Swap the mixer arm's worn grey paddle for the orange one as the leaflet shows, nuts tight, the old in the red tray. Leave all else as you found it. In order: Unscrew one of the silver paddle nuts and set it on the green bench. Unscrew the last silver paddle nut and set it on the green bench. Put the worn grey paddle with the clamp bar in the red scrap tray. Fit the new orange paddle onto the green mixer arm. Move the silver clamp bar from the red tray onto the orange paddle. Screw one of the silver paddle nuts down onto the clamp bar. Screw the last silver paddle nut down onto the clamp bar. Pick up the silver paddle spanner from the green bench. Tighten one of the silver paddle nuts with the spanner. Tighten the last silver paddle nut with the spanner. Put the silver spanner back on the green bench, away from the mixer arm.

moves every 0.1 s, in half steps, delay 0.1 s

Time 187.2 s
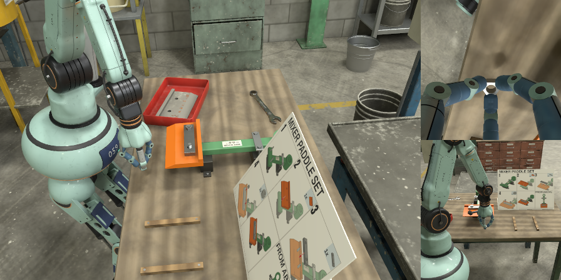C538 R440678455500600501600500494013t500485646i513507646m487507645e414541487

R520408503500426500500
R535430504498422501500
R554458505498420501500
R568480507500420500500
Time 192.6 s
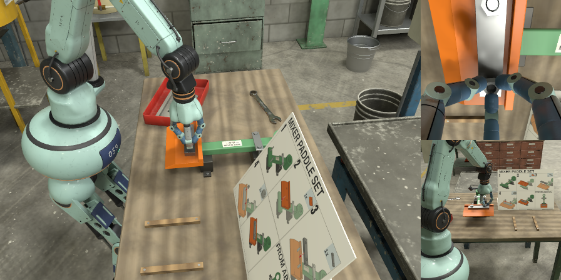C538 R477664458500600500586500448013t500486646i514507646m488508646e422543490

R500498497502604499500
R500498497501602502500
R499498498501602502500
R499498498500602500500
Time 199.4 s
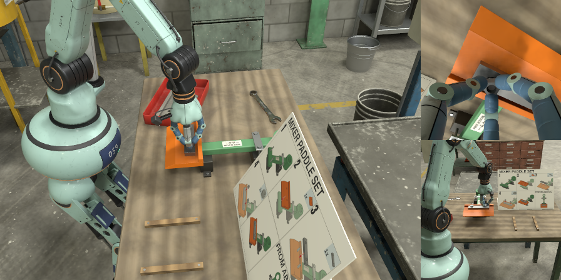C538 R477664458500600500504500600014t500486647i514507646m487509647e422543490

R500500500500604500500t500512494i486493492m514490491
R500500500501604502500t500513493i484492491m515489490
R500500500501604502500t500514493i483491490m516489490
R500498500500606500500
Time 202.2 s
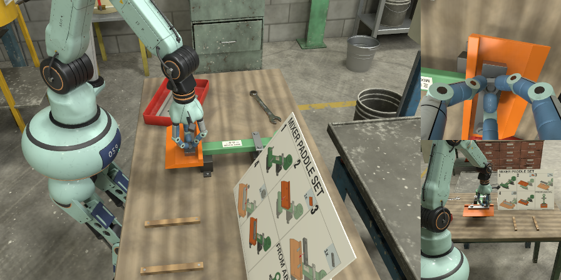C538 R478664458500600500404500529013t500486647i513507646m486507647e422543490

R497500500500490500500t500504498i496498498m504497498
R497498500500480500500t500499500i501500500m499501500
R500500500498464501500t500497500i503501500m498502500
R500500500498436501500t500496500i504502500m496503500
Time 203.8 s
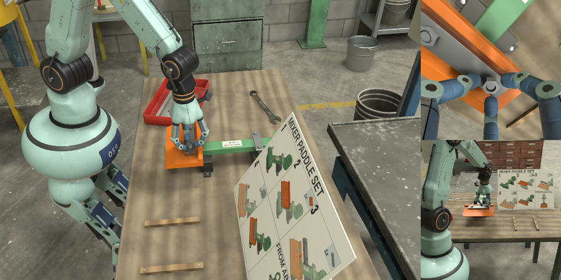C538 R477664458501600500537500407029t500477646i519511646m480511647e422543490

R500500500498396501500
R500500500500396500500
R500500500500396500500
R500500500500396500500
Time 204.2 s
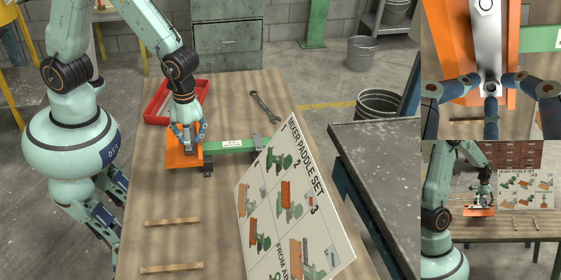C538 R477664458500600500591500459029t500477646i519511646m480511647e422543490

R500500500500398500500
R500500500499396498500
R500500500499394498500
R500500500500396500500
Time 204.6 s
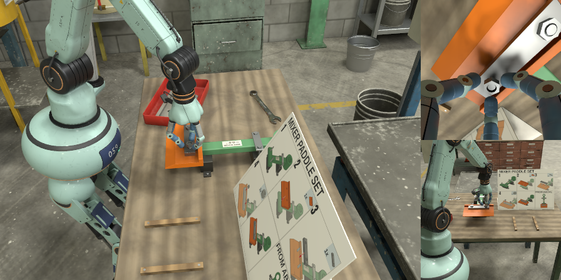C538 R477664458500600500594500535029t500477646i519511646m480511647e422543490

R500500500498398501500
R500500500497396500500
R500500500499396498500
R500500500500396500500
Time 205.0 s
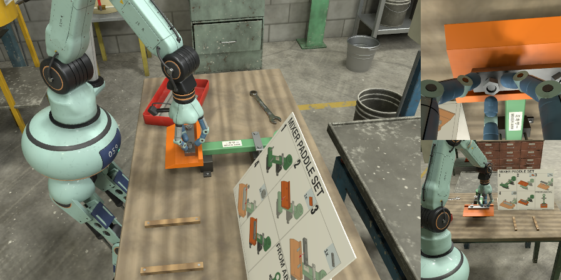C538 R477664458500600500541500591029t500477646i519511646m480511647e422543490

R500500500500404500500
R500500500500438500500
hold
hold
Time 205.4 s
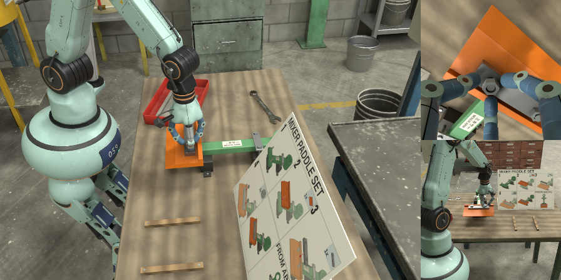C538 R477664458500600500478500598029t500477646i519511646m480511647e422544490

R500500500500500500500
hold
Rt500504500i497498500m505497499
hold
Rt500504500i497498500m505497500
Rt500504500i496498500m504498500
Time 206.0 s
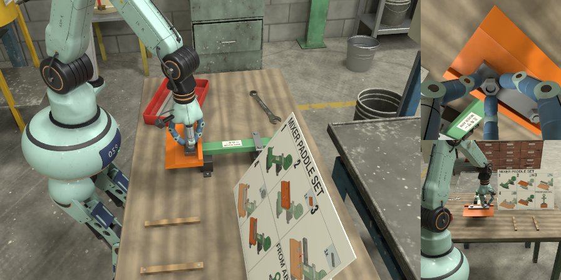C538 R477664458500600500477500597023t500480646i517510646m484510646e422544490

Rt500504500m499500500
Rt500504500i496498500
R500500500t500500501i496498500
Rt500501500i500499500m501500500
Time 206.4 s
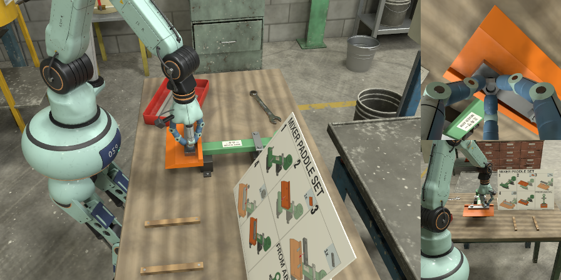C538 R477664458500600500477500597017t500484647i513508647m484509646e422544490

Rt500505497i495497497m506497497
Rt500509496i492495495m510494496
R500500500500502500500t500507497m508495497
R500500500500516500500t500508496i491495495m508495496
R500500500500534500500t500509496i490494495m510494495
R500500500500564500500
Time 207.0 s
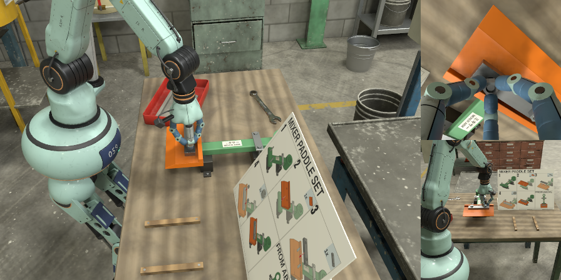C538 R477664458500600500481500598014t500485646i513507646m486508646e422544490

R500500500500590500500
R500500500500600500500i489494494m510493495
R500500500500604500500t500510495i487493492m511492493
R500500500501604502500t500511494i485492491m513491492
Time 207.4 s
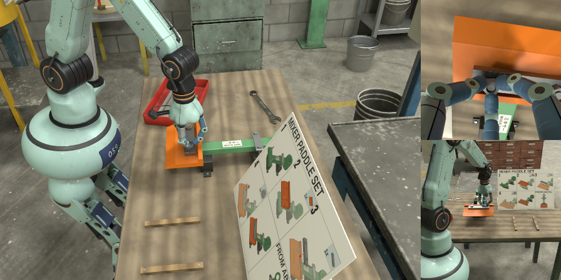C538 R477664458500600500540500592014t500486646i513507646m487509646e422543490

R502500499501604502500t500512494m513490492
R502500499500606500500
R502500499500606500500
R500500497502606499500
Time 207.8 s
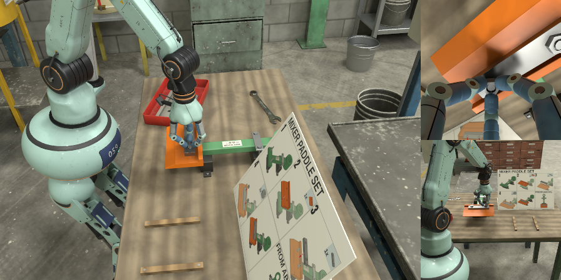C538 R477664458500600500593500537013t500486646i513507646m487508646e422544490

R500500497502604499500
R500500497500604500500
R500500497500606500500
R500500497500606500500
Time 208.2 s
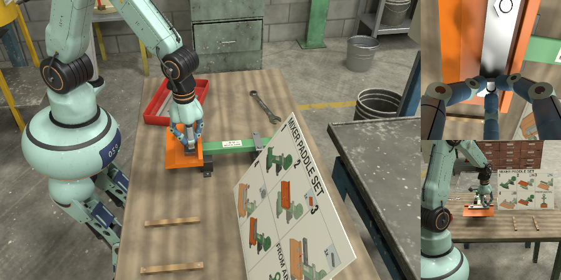C538 R477664458500600500592500461013t500486646i513507646m487508645e422544490

R499500498501606502500
R499500498503604500500
R499500498502604499500
R499500498500604500500
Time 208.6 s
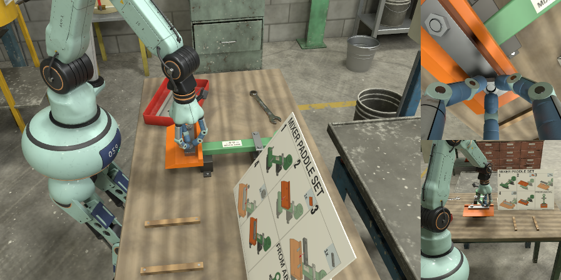C538 R478664458500600500537500407013t500486646i513506646m487508645e422544490

R499500498500604500500
R499500498500606500500i484493491m511490493
R499500498501604502500
R499500498501602502500
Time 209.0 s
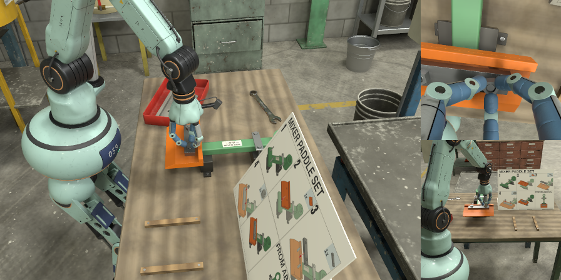C538 R478664458500600500451500413013t500485646i513507646m487507646e422544490

R497500500500604500500
R497500500500606500500
R497500500501604502500
R498500501501604502500
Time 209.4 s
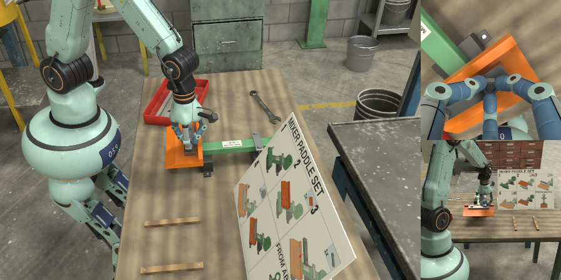C538 R478664458500600500407500463013t500485646i512507646m486507646e422544490

R500500500500598500500
R500500500500562500500
Rt501513493i486492492m513492493
Rt501511494i489493493m511493494
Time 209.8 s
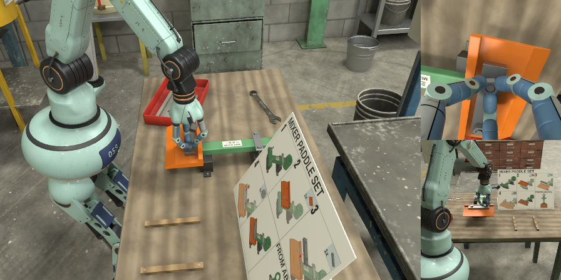C538 R477664458500600500404500527013t500485646i512507646m486507646e422544490

Rt501509495i491495495m508494495
Rt500507497i493496497m506496497
R498500501500498500500t500503499i497498499m502498499
R498500501500492500500t500499500i501500500m499500500
R500500500500480500500t500497500i502501500m498501500
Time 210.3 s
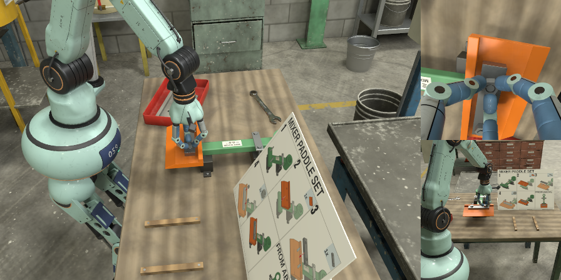C538 R477664458500600500404500527015t500484647i513507646m485507646e422544490

R500500500500464500500t500496500i504503500m496503500
R500500500500436500500t500494500i506503500m495504500
R500500500499410498500t500496500m497503500
R500500500499400498500
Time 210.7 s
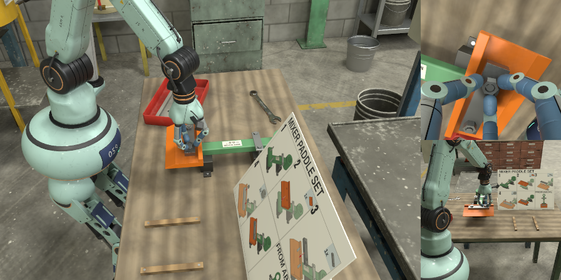C538 R477664458500600500400500499024t500480647i516510646m482510646e422544490

R500500500500398500500
R500500500500396500500
R500500500499396498500
R500500500499396498500
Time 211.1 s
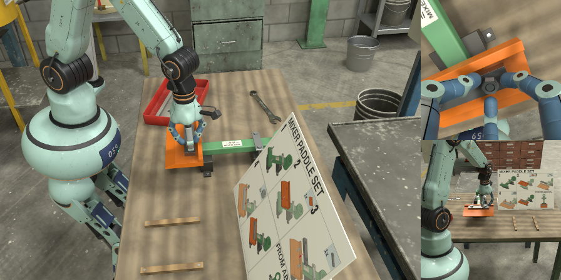C538 R477664458500600500436500423029t500478647i520511646m480511646e422543490

R500500500500396500500
R500500500500398500500
R500500500500396500500
R500500500497396500500
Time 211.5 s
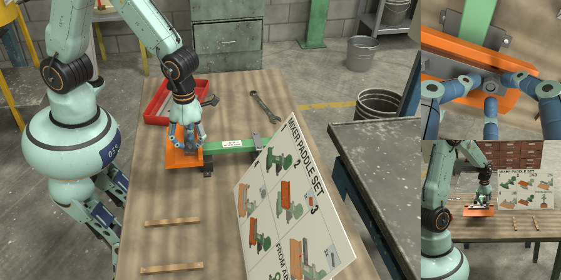C538 R477664458500600500498500400029t500478647i520511646m480511646e422544490

R500500500499396498500
R500500500500396500500
R500500500500398500500
R500500500500398500500
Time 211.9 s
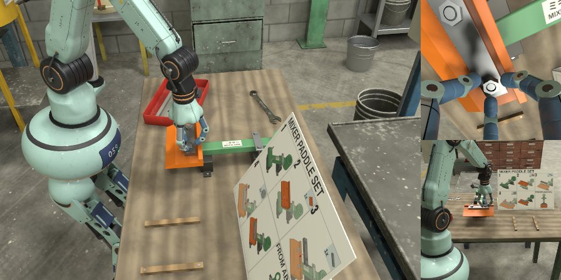C538 R477664458500600500570500428029t500478647i520511646m480511646e422544490

R500500500498398501500
R500500500497396500500
R500500500499398498500
R500500500500396500500
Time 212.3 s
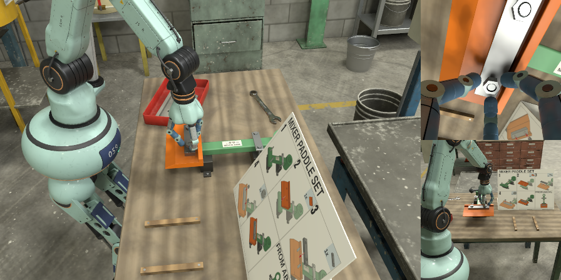C538 R477664458500600500600500498029t500478647i520511646m480511646e422544490

R500500500500394500500
R500500500500396500500
R500500500499396498500
R500500500497396500500
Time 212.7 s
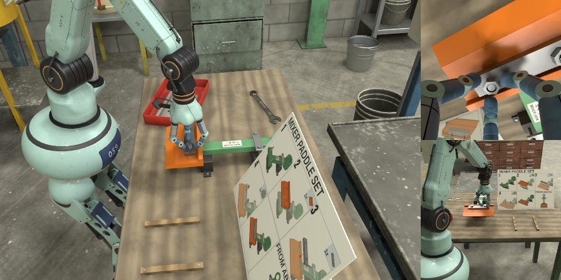C538 R477664458500600501573500569029t500478647i520511646m480511646e422544490

R500500500498396501500
R500500500500396500500
R500500500500404500500
R500500500499438498500
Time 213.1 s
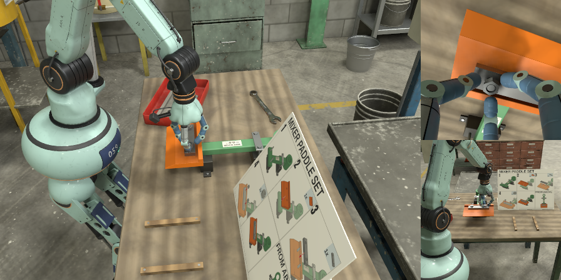C538 R477664458500600500504500600029t500478647i520511646m480511646e422544490

hold
hold
hold
Rt500505500i496498500m503498500
hold
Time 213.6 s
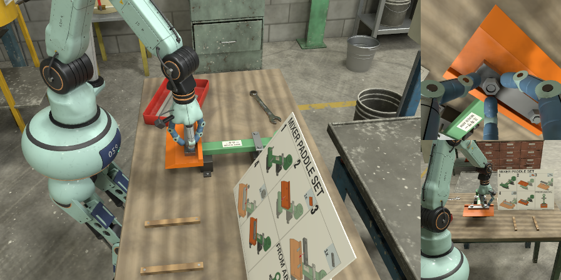C538 R477664458500600500477500597029t500478647i520511646m480511646e422544490

Rt500505500i496498500m503498500
Rt500505500i496498500m503498500
Rt500505500i496498500m503498500
Rt500503500i496498500m504498500
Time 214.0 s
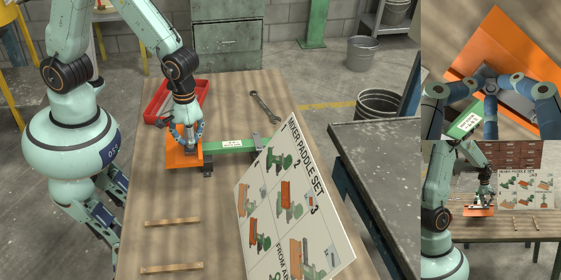C538 R477664458500600500477500597018t500484647i515508646m484509646e422544490

Rt500500499i500501500m501500500
Rt500506497i494497497m505497497
Rt500511495i488493493m511494494
Rt500513494i486492492m513493493
R500500500500508500500
R500500500500522500500i487492492m513493493
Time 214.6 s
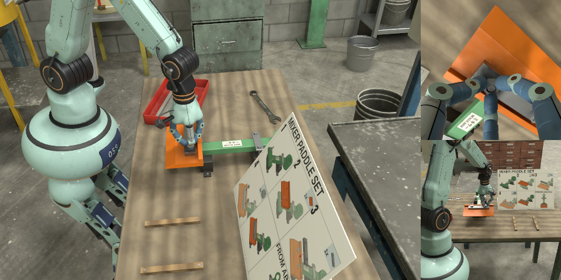C538 R477664458500600500478500597014t500486646i513508646m486508646e422544490

R500500500501548502500m513492493
R500500500501580502500i486492492
R500500500500600500500t500512494i485491491m513491492
R500500500500602500500t500513494m514491492
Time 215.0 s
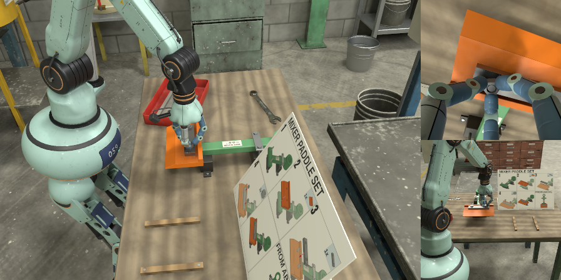C538 R477664458500600500522500597013t500486646i513507646m486508646e422544490

R500500500500602500500
R500500500501604502500
R500500500503606500500
R502500499502604499500
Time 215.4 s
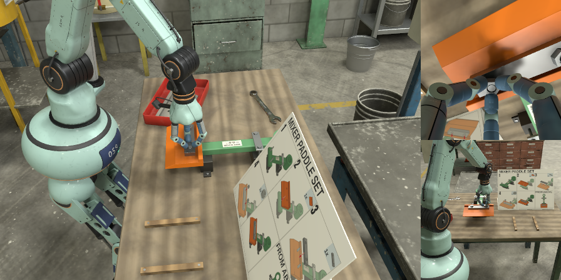C538 R477664458500600500589500546013t500487646i513507646m487508646e422544490

R502500499500606500500
R502500499500604500500i484492491m512490492
R502500499500606500500
R502500499500606500500
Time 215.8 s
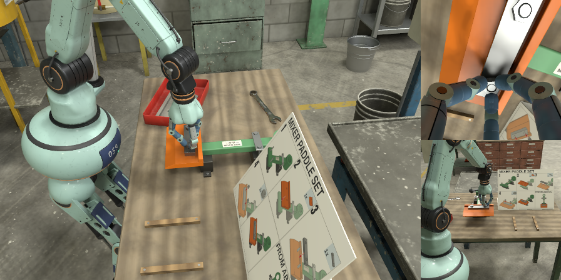C538 R477664458500600500598500478013t500486647i514507646m487508645e422544490

R500500497502604499500
R500500497502602499500
R500500497501604502500
R500500497501604502500
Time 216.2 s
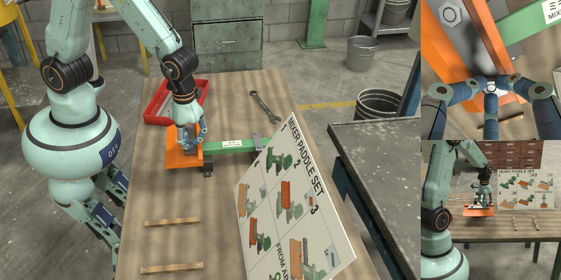C538 R477664458500600500554500416013t500486647i513507646m487508645e422544490

R500500497500604500500
R499500498500604500500
R499500498500604500500
R499500498500606500500
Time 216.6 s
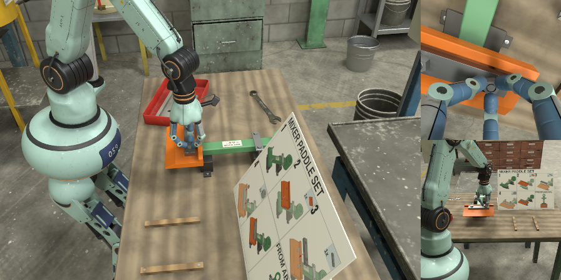C538 R478664458500600500479500402013t500486647i513507646m487507645e422544490

R499500498500606500500
R498500497500606500500
R499500498501604502500
R499500498501602502500
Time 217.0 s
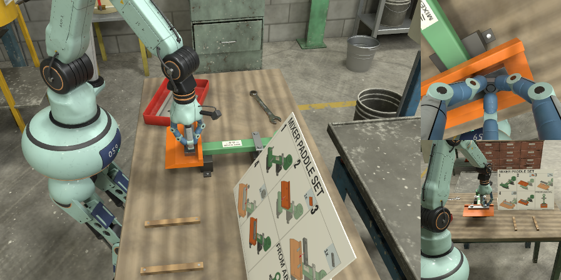C538 R478664458500600500416500446013t500486647i513507646m487507645e422544490

R497500500500606500500
R497500500500606500500
R497500500500582500500
R497500500500538500500
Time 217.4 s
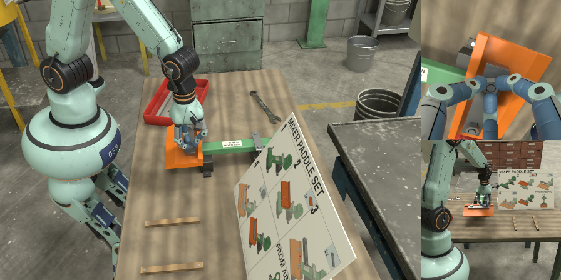C538 R478664458500600500402500519013t500486647i513507646m486507645e422544490

R498500501500510500500
hold
hold
R498500501501496502500t500507496i492496496m506495496
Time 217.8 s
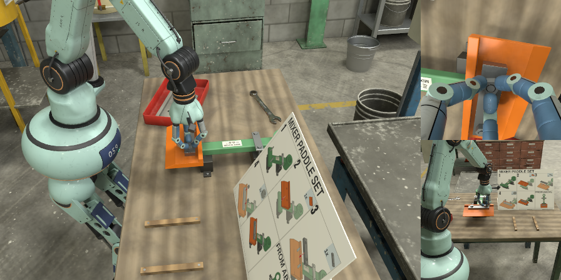C538 R478664458500600500404500529013t500486647i513507646m486507645e422544490

R497500500500492500500t500501500i499500500m501500500
R499500498500480500500t500498500i502501500m498501500
R500500500500464500500t500496500i504502500m497502500
R500502500500436500500t500492499i506503500m495504500
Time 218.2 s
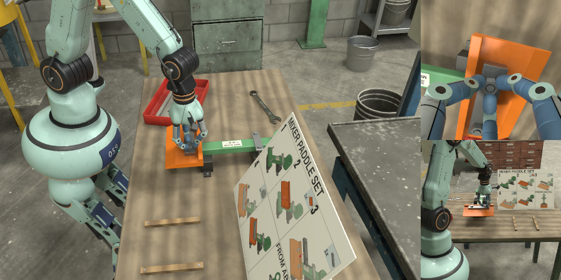C538 R477664458500600500402500518017t500483648i514508646m484508646e422544490

R500500500500410500500i505503500m494505500
R500500500499400498500t500496500m498502501
R500500500499396498500t500499500
R500500500500394500500t500501500
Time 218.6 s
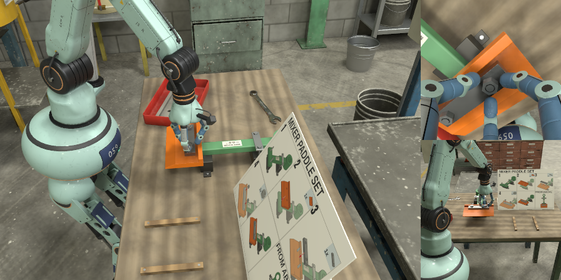C538 R477665458500600500417500445030t500476647i519511646m480511646e422544490

R500500500500396500500m501500500
R500500500499396498500
R500500500499398498500
R500500500498398501500
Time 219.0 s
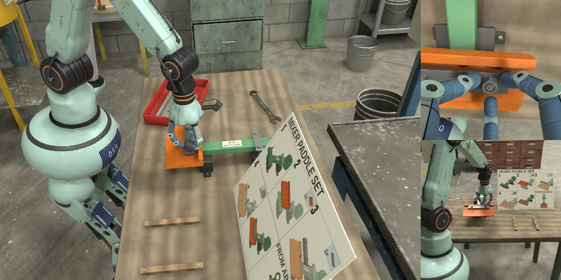C538 R477664458501600500470500405029t500477647i519511646m480511647e422544490

R500500500498396501500
R500500500500396500500
R500500500500396500500
R500500500500396500500
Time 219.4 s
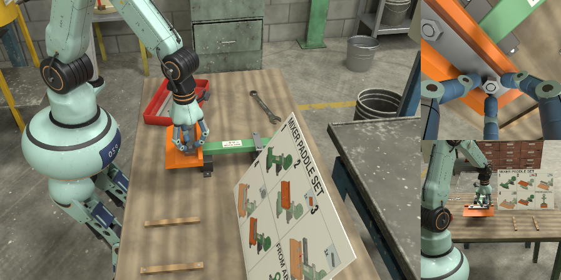C538 R477664458500600500555500416029t500477647i519511646m481511647e422544490

R500500500500398500500
R500500500499396498500
R500500500499394498500
R500500500500394500500
